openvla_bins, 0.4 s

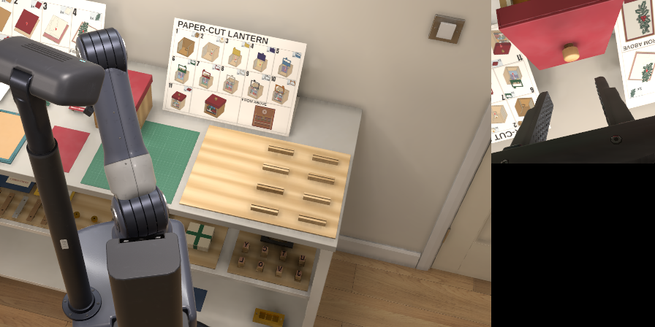R -383 -247 1985, 8 -21 97, -99 -14 5, 50. Base. Camera 1583, 5 -66 -75

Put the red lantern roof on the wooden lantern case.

127 127 116 128 128 128 117 128 128 128
